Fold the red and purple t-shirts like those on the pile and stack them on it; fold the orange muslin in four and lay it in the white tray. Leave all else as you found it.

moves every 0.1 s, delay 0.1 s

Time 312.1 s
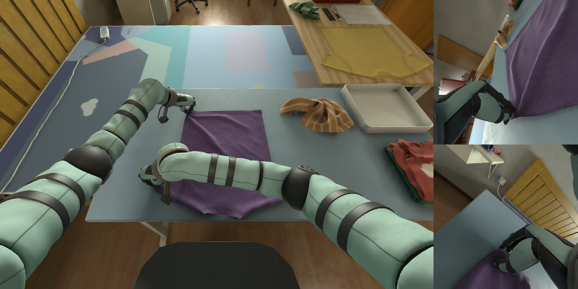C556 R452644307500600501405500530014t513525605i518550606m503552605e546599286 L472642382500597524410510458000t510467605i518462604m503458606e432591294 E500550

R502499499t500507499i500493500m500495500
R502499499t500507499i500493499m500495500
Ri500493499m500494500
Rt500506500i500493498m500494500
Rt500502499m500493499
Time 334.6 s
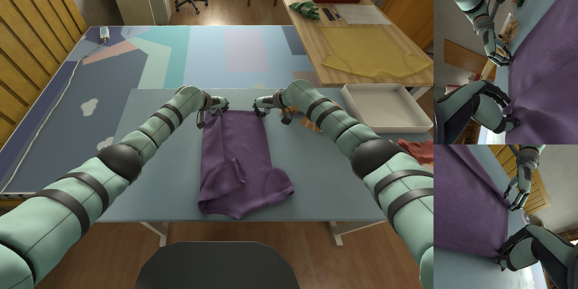C556 R542644381505598521412495546001t513530605i518543606m503544606e580585295 L501643381500595533411515456030t512482604i517439605m503439605e448590294 E500550

Rt500507499m500494499
Rt500505499i500497499m500498499
Rt501515495i499490496m501495497
Rt502526489i498483492m501491495
Rt504533483i497478488m501488493
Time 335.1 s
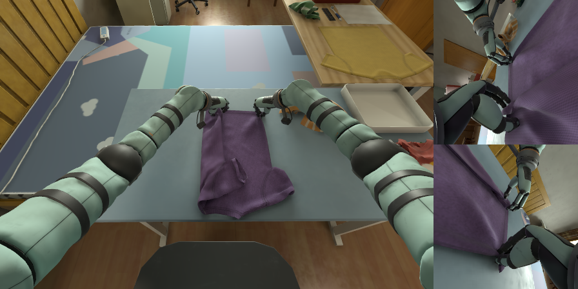C556 R542644381505598521412495546000t513531605i518542605m503542606e580585295 L501643381500595533411515456030t512482604i517439605m503439605e448590294 E500550

hold
Rm502492495
hold
hold
hold
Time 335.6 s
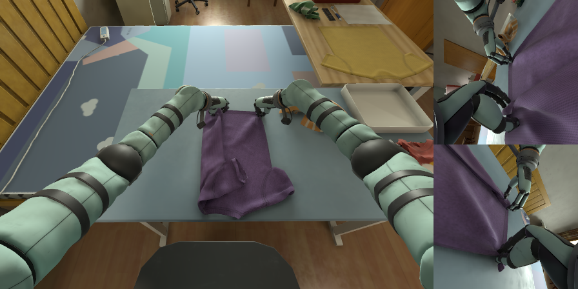C556 R542644381505598521412495546000t513532605i518542605m503538604e580585295 L501643381500595533411515456030t512482604i517439605m503439605e448590294 E500550

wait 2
L499491498499500500500t500506500i500494500m500494500
L499483498t500508500i500492500m500492500
L500477496498500500500
L500474493496500500500
L503473486495500500500
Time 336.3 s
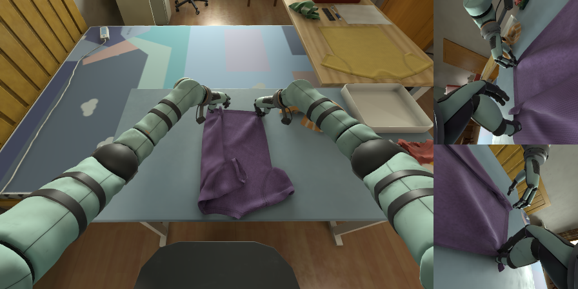C556 R542644381505598521412495546000t513532605i518542605m503537604e580585295 L501634380500596529411513456045t512489604i518432605m503432605e445590294 E500550

L505474478494500500500
L508476469493501500500e483503499
L511479462493501500500e482503498
L513484458493501500500
L514487458493501500500
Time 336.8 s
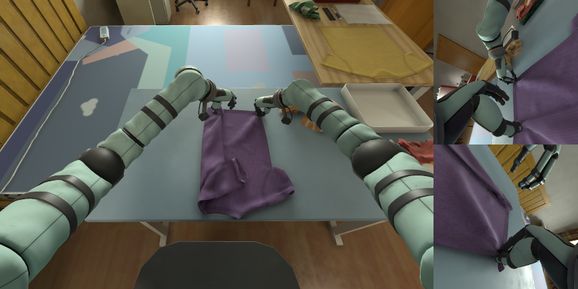C556 R542644381505598521412495546000t513532605i518542605m503537604e581585295 L506623363500598519411508455046t512490604i517431605m503431605e437593292 E500550

L515492460493501500500
L517497463494501500500
L520498465495502500500
L522499466496502500500e505502498
L524499467496502500500e505497502
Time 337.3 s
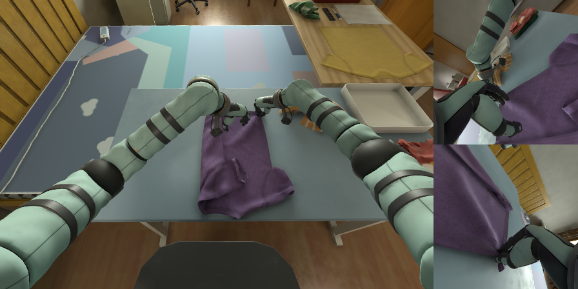C556 R542644381505598521412495546000t513532605i518542605m503537604e580585295 L516621343500600510410504456046t512490604i517431605m503431605e438597289 E500550

L526499468496502500500e506494506
L528499468496501500500e507490509
L528498468497501500500e509487510
L528498469497502500500e514491506
L529499470496502499500
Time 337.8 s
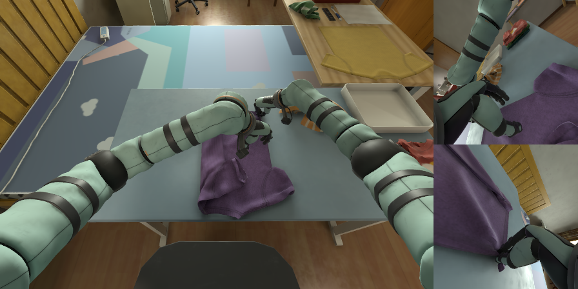C556 R542644381505598521412495546000t513532605i518542605m503537604e580585295 L532621326499600504409501459046t512490604i517431605m503431605e442593293 E500550

L528499472497502499500
L527501473498502500500
L527506474
L526511475500501500500
L524514478500502499500
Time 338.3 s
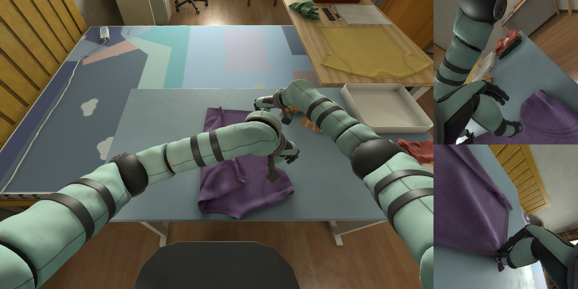C556 R542644381505598521412495546000t513532605i518542605m503537604e580585295 L547624311499600500408500461046t512490604i517431605m503431605e455595290 E500550

L521514481e516500495
L516511486500501500500e511493502
L510508491500501500500e507490506
L505503495e503494504
Le500498501
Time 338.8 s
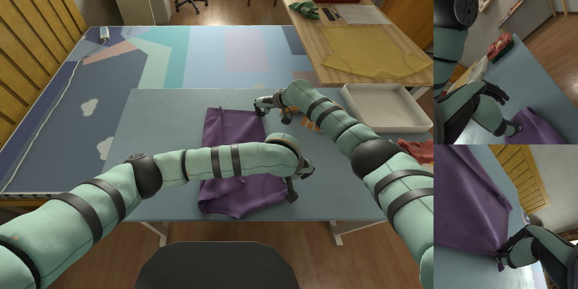C556 R542644381505598521412495546000t513532605i518542605m503537604e580585295 L555630305499600500407500463046t512490604i517431605m503431605e460592290 E500550

hold
hold
L499499499
hold
L499500500
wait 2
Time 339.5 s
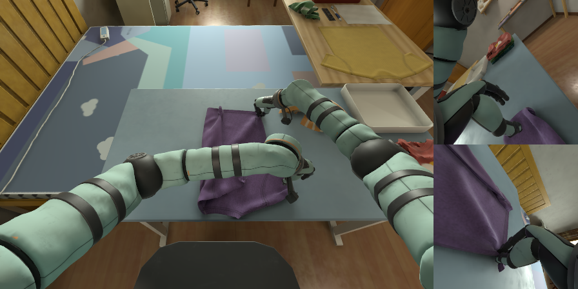C556 R542644381505598521412495546000t513532605i518542605m503537604e580585295 L555631305500600500407500463046t512490604i517431605m503431605e460592290 E500550

hold
L500501499500502500500e500497503
L501505498500503500500e500494505
L501509498500504500500e500493505
L501511498500505500500e501496502
L501515498500506500500e502500499
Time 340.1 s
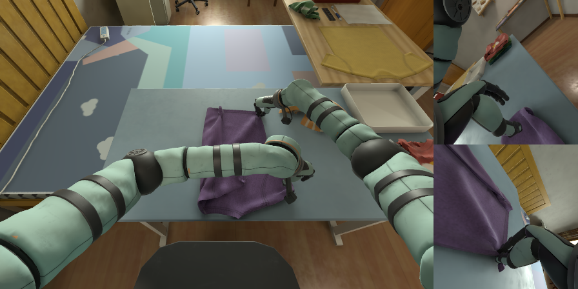C556 R542644381505598521412495546000t513532605i518542605m503537604e580585295 L556634305500600500405500468046t512490604i517431605m503431605e461590291 E500550

L501517499500505500500e502498500
L500516500500504499500e502494504
L500514499500503499500e502492505
L499510499500502500500e502493504
L499506500e502495503
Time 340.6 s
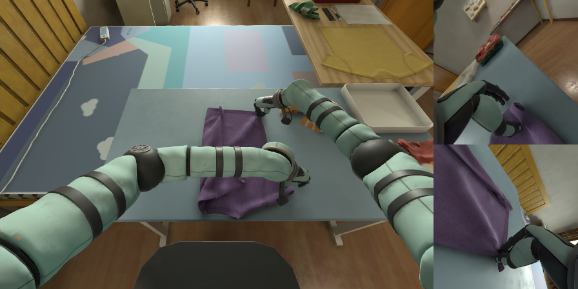C556 R542644381505598521412495546000t513532605i518542605m503537604e580585295 L557643305500600500403500475046t512490604i517431605m503431605e462588293 E500550

L499502499500501500500
L499500499
hold
Lt501501500
Lt501497500i500503500m500503500
Lt500494500i500505500m500505500
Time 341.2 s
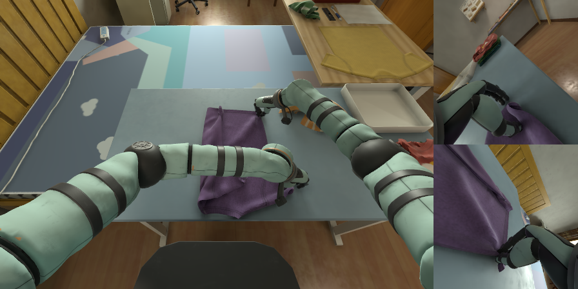C556 R542644381505598521412495546000t513532605i518542605m503537604e580585295 L557644305499600500403499476045t512489604i517432605m503432605e462587293 E500550

Lm500505500
L499499499t500495500i500505500m500505500
Lt500496500i500505500m500505500
Lt501496500i500505500m500505500
Li500505500m500505500
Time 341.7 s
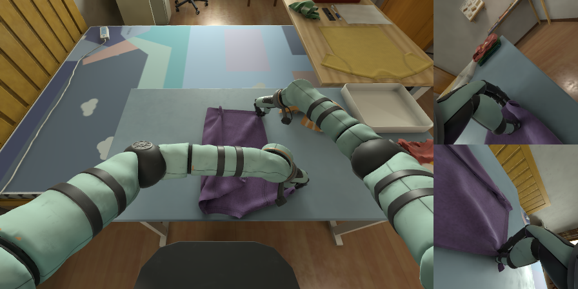C556 R542644381505598521412495546000t513532605i518542605m503537604e580585295 L557644305499600500403499476033t512485604i517439605m503439605e462587293 E500550

Lt500496500i500505500m500505500
Lt500496500i500505500m500505500
Lt500495500i500505500m500505500
Lt500495500i500505500m500505500
Lt501495500i500505500m500505500
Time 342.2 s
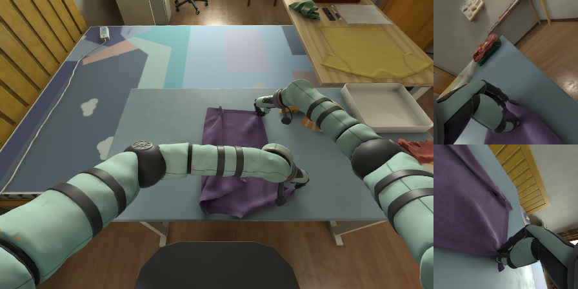C556 R542644381505598521412495546000t513532605i518542605m503537604e580585295 L557644305499600500403499476022t512481605i517447605m503447605e462587293 E500550

Lt501494500i500505500m500506500
Lt501494500i500505500m500506500
Lt500494500i500505500m500506500
Lt500493500i500506500m500506500
Lt500493500i500506500m500506500
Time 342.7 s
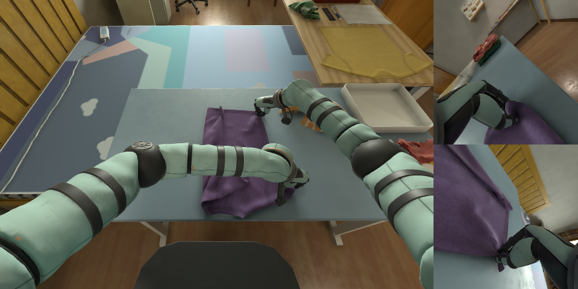C556 R542644381505598521412495546000t513532605i518542605m503537604e580585295 L557644305499600500403499476009t512476605i517454606m503455606e462587293 E500550

Lt500492499i500506499m500506499
Lt501491499i500506498m500506499
Lt501490497i500505498m501504498
Lt502479492i499511495m501507496
Lt504469486i498518491m501510494
L499500499t504467484i497520490m501511493
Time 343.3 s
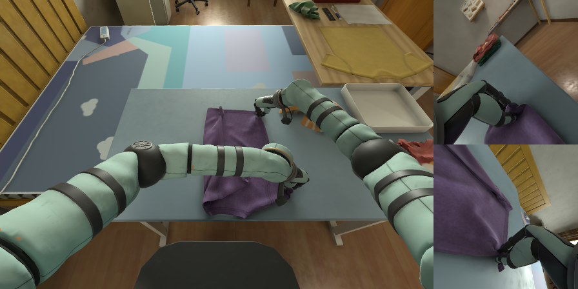C556 R542644381505598521412495546000t513532605i518542605m503537604e580585295 L557644305499600500403500476001t512472605i518459605m504459606e462587293 E500550

Li497519490
L498500499
Li497519490m501511494
L498500499
L498500499
L497500499t504467484i497520489
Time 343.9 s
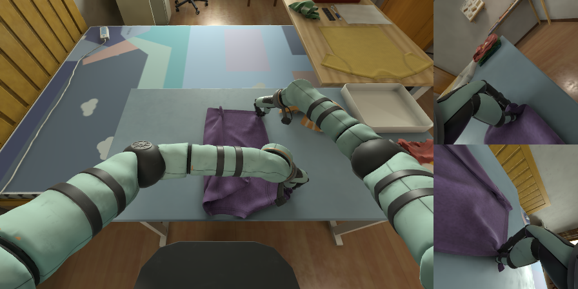C556 R542644381505598521412495546000t513532605i518542605m503537604e580585295 L556644305500600500403500476000t512472605i518459605m503459606e462587293 E500550

Lm502512493
hold
L498500499
Lm502511494
L497500499
hold
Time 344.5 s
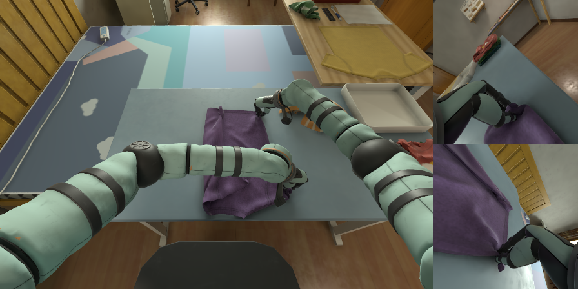C556 R542644381505598521412495546000t513532605i518542605m503537604e580585295 L556644304500600500403500476000t512472605i518459605m503460606e461587293 E500550

hold
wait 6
R499496499501500500500 L497496499500500499500
R498493499 L496491499500501499500
R497488499 L495486499501502498500
R496484499 L492481498501503497500
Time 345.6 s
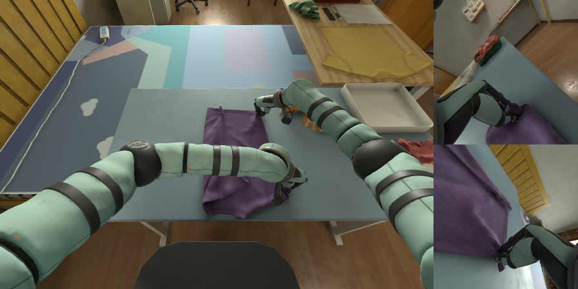C556 R542643381505598521412494546000t513532605i518542605m503537604e582585294 L555642304501600500403501478000t512472605i518459605m503460606e458586294 E500550

R494483498501500500500 L489478498500504496500
R493484498 L486478499500504496500
R492486499501500500500 L484480499501504495500
R490488499 L482482499501505494500
R488489499501500500500 L478483499500505494500
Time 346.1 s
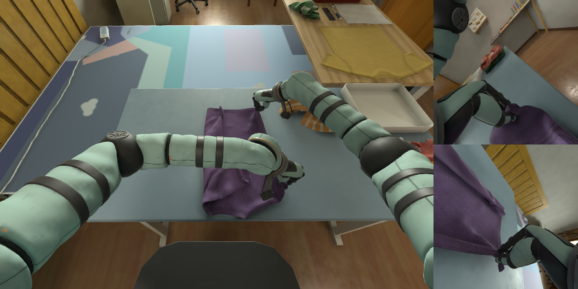C556 R538635381505597523412494546000t513532605i518542605m503537604e584583295 L548631304509600502402509485000t512472605i518459605m503460606e446584298 E500550

R487489499 L476485499500505493500
R487492498501500500500 L475489499501506493500
R486495498501500500500 L474494500501506493500
R485497499501500500500 L473497500500506492500
R484498499 L473500500499506492500
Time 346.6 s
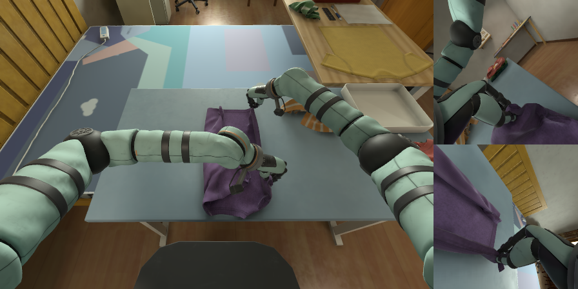C556 R532632381505597524412493546000t513532605i518542605m503537604e582582296 L536626304523597502403523495000t512472605i518459605m503460606e428584297 E500550

R484498499 L473502499499506492500
R484498499 L473503499500506492500
R483500498 L474504499500505491500
R484502498501500500500 L476507499499505491500
R484506498502500500500 L478512500499505492500
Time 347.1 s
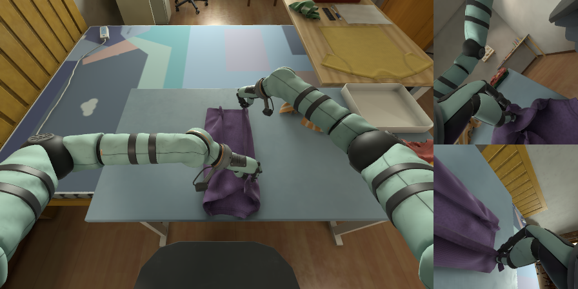C556 R523633381505597524412493546000t513532605i518542605m503537604e576582297 L522628304538592498408538505000t512472605i518459605m503460606e413583292 E500550

R485509499 L481516500499505492500
R488512499 L486517499499505493500
R491512499 L490516499500504495500
R494510498 L494513499500503497500t504467484
R496508498 L498509498
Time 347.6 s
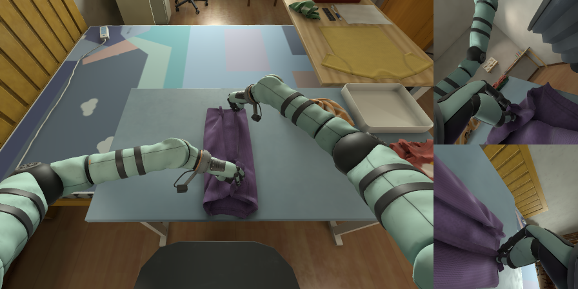C556 R516639381505596526412492546000t513532605i518542605m503537604e570585298 L514636304549587493414549511000t512472605i518459605m503460606e409595281 E500550

L500504498
R500500498 L500500499
hold
R500498499
hold
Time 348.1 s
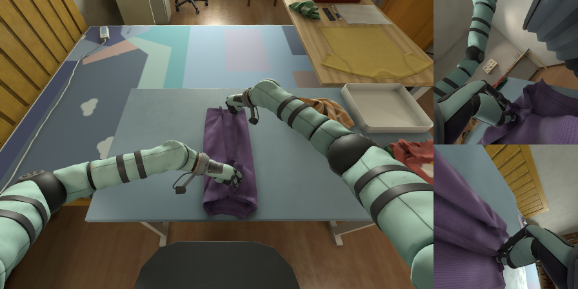C556 R516641381505596526412492546000t513532605i518542605m503537604e569585298 L514638304549587493414550512000t512472605i518459605m503459606e409596281 E500550

hold
hold
R500498498
hold
L501499499
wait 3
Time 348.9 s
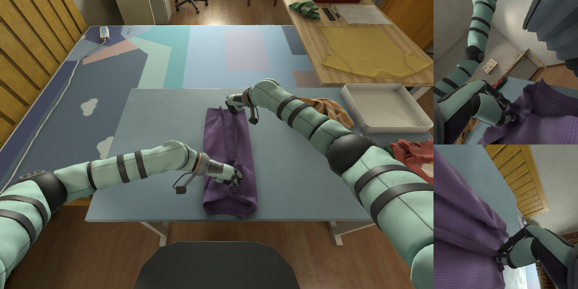C556 R516641381505596526412492546000t513532605i518542605m503537604e569585298 L514639304549587493414550512000t512472605i518459605m503459606e409596281 E500550

R498498499 L498498498
R497498499 L496498497501500501500
R496498499 L495498497
R496497499 L496498497500501501500
R496497499 L496499497500501502500
R497498499 L496499497500500502500
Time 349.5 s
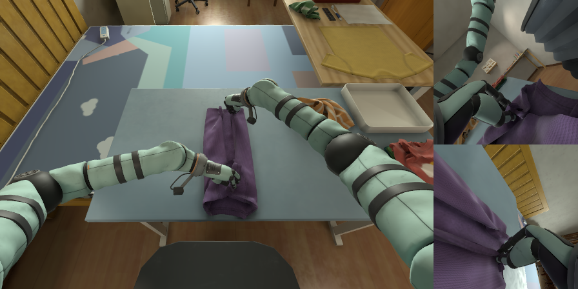C556 R514641381505596526412492546000t513532605i518542605m503537604e567585298 L512638303548588493413548513000t512472605i518459605m503459606e407595281 E500550

L497498498
L499498498
hold
hold
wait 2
R500497498
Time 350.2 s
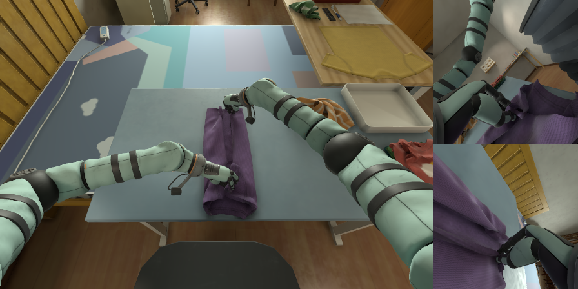C556 R513641381505596526412492546000t513532605i518542605m503537604e567585298 L511638303546588493413547513000t512472605i518459605m503459606e406594281 E500550

hold
R501498498
hold
hold
hold
L501498499501500504500
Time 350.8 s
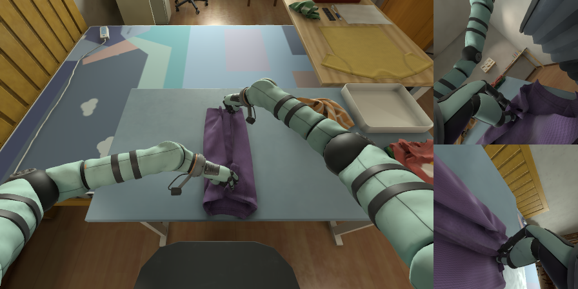C556 R513641381505596526412492546000t513532605i518542605m503537604e567585298 L511638303546588493413547513000t512472605i518459605m503459606e406594281 E500550

R499498498501500500500t502523489i498485493m501498498 L501498499501499508500t503474489i498513493m501506495
Rt501506496i500502499m500509500 L500499499501499509500t501491496i500497499m500493499e503478519
R499498498t500492499i500512500m500517502 L500498499502500509500t500504499i500487500m500486499
R498498498t499489500i499515501m501517502 L499498500502500509500t500508500i500485501
R498498498501500500500t500486501i499514499m501514501 L499498500501500509500t500510501i499486500m501488500
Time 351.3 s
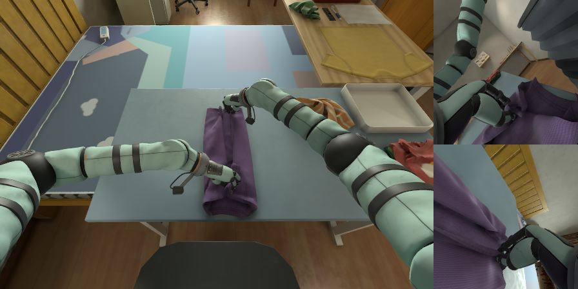C556 R513641381505596527412492546004t513531604i518548605m502548604e567585298 L510639303534594496407534513007t513471604i518452605m503450605e408584290 E500550

R498497499t500493500i500507499m501506500 L499498499501499510500t500506501i499493500m501494500
R498497499t500498500i500501499 L499498499502499510500t500502500i499499499m500497500
R498498498 L499498500502500509500i500501500
R497498498501500500500 L499498500501500509500m500501500
R497498498 L497498500501499509500m500501500
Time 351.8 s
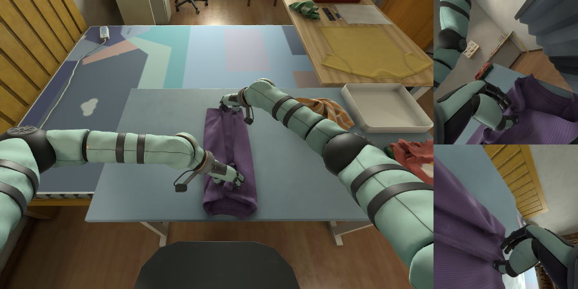C556 R512641381505596528412492546023t513522604i518557605m504557605e566585298 L509639304517599498402517513023t513478604i518443605m503443605e412576296 E500550

R497498498 L496498500501499509500
R496498498501500500500 L495499500501499510500
R495497498 L495499500501499510500
R495498498 L494498501501499509500
R495498499 L492499501501499509500
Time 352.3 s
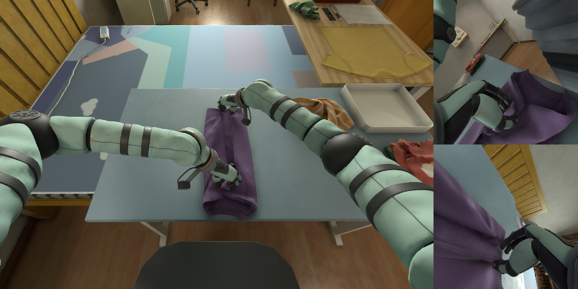C556 R509640381505596529412491546023t513522604i518557605m504557605e565585298 L506639304499600500401499511022t513478604i518443605m503443605e416570300 E500550

R494497499501500500500 L490499501501498508500
R493497498 L488497501501497506500
R491497498502500500500 L484497501501496504500
R489497498 L482498502500496503500
L487498501500498502500
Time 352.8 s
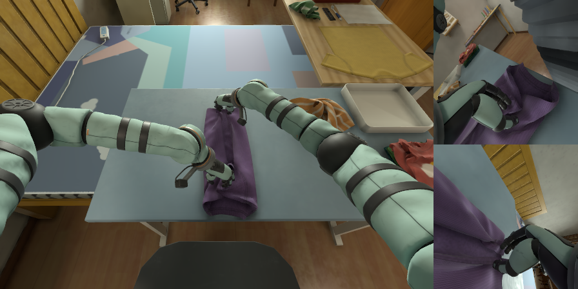C556 R505640381505595531412490546023t513522604i518557605m504557605e562585298 L498638306487599501401487505022t513478604i518443605m503443605e413565300 E500550

R498498498
hold
hold
hold
hold
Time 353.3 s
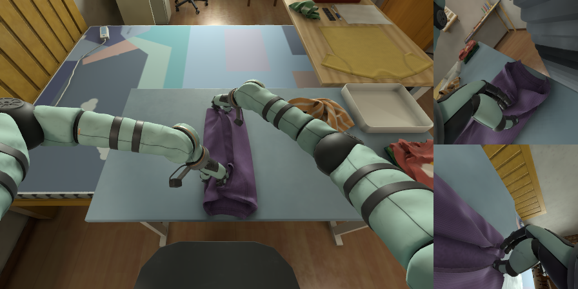C556 R504640381505595531412490546023t513522604i518557605m504557605e562585298 L496638306486599501401486504022t513478604i518443605m503443605e412565300 E500550

R501493498 L499494499500499498500
R502488497 L498489499500498496500
R503482496 L496484499500497494500
R504478495499500500500 L493480499500496492500
R507476494497499502500 L491479499500495491500
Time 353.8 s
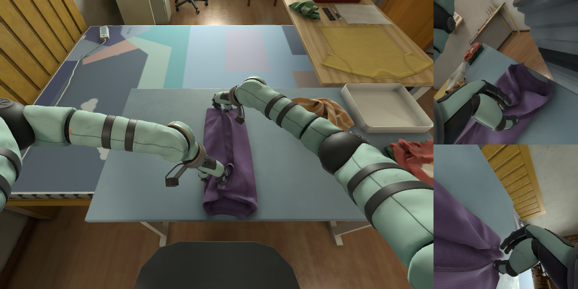C556 R505635380505595531412490546023t513522604i518557605m504557605e567584299 L495633306493600500400493500022t513478604i518443605m503443605e405563297 E500550

R509477493497498503500 L489480499500495492500
R513479491496498504500 L487481500500496493500
R517480491496498505500 L486483501500496494500
R521482490496497505500 L485484503500496494500
R525483489495497505500 L483485504501496494500
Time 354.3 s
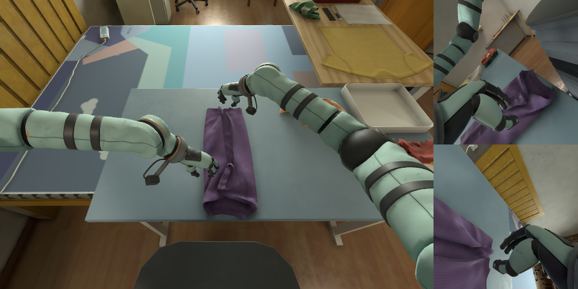C556 R512624376498597525411487544023t513522604i518557605m504557605e578582297 L489623307507600501401507492022t513478604i518443605m503443605e393559290 E500550

R528485488495497505500 L481487504501496494500
R530487487496497505500 L480489504500497494500
R530491488496498505500e524496491 L481492505500497495500
R528494489496498504500e520496492 L483494505501497496500
R523497491497498503500 L487496504500498497500
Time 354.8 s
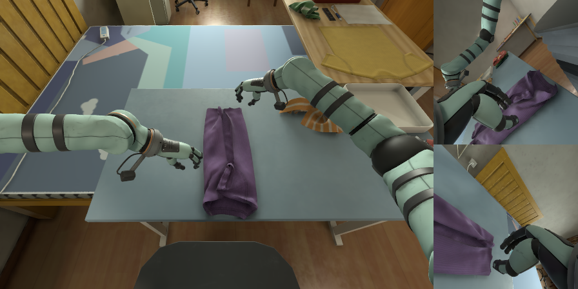C556 R527618370489598517410482541023t513522604i518557605m504557605e592580292 L478618310518598503403518486022t513478604i518443605m503443605e383555281 E500550

R516498494498499502500 L490498502500498498500
R509498497 L495499501
hold
L500499499
hold
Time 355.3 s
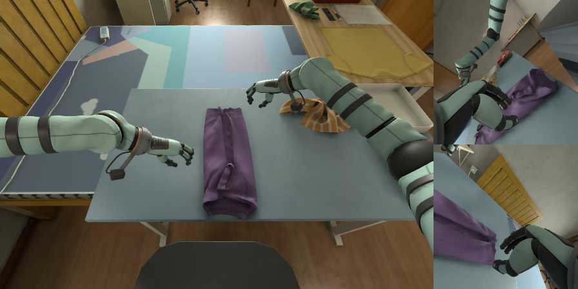C556 R532617368486598514410481540023t513522604i518557605m504557605e595580291 L475618311520598504404521483022t513478604i518443605m503443605e381554278 E500550

R500498497t500497500i500503500m500503500 Lt500503500i500497500m500497500
R500498493t500491500i500509500m500508500 L501498498500499500500t500509500i500492500m500491500
R501499488499501501500t500488500i500511500m500511500 L502499496499498499500t500512500i500489500m500488500
R502499480498502502500 L502499495498496499500t500509500
R502499473497503503500 L503499494498495499500
R501498468496504503500t500498500 L504500492497494499500
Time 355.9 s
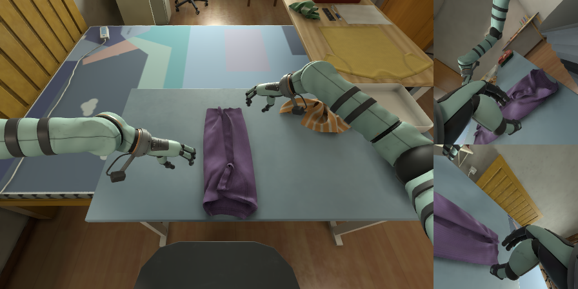C556 R533617362485598513411481542044t512511604i518567605m504568605e601582286 L475618310521598503405521479044t513489604i518433605m503432605e381555278 E500550

R501499464496504503500 L505501491497493498500
R501500463496504503500 L505501491497493498500
R501500464496504504500 L505501491497493498500
R501499464495504504500 L505501491496493498500e500510497
R501500464495504504500 L506501491496492498500e500512497
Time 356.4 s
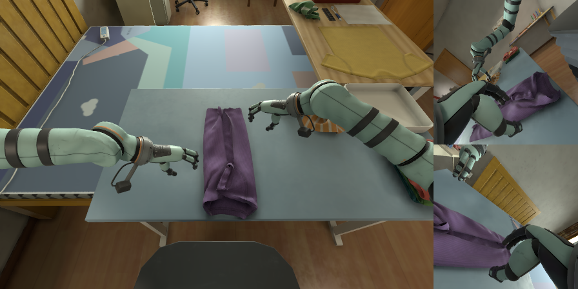C556 R533618343480598508417478551046t512510604i518568605m504569605e612583274 L478619306524597500409523465046t513489604i518432605m503431605e380559276 E500550

R501500464496504503500 L506502490497492498500
R500500464496504503500 L506503491497493498500
R500500465495504503500 L506503491497493498500
R500501466495504504500 L506503490497492498500
R499502466496505503500 L506504490497492499500
